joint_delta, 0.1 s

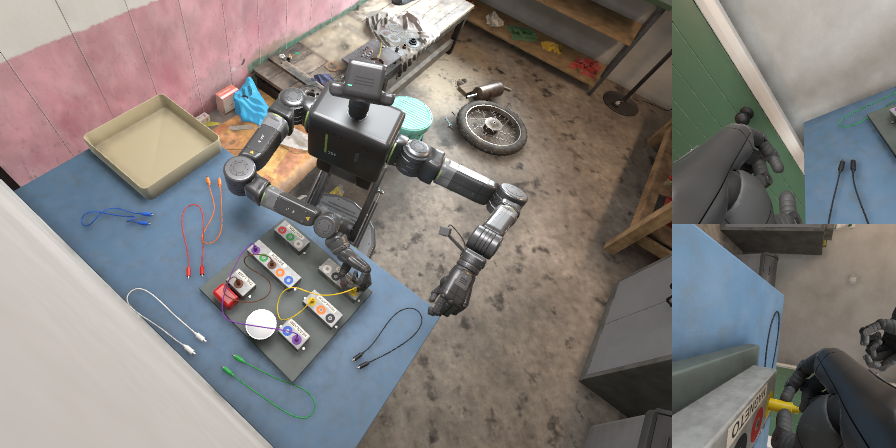R joints 95 5 -90 93 42 -35 -13, 536 244 66, 76 29 -59, -31 95 7, 0, tips 16 36 106, 19 57 109, 7 45 63, -10 43 56, -22 42 51. L joints 106 89 -74 108 86 -52 24, 536 439 191, 37 -20 -91, -93 -1 -38, 11, tips 17 -29 106, 18 -65 108, 6 -43 74, -10 -40 66, -22 -39 60. Torso joints 184. Base. Camera 980 225 1103, -52 -10 -85, -40 91 13

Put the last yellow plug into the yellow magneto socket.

R500499501498500501500501t500498500i499501500m500500500r500500500l500500500 L500500500500500500499501t500500500i500500500m500500500r500500500l500500501 B500500500
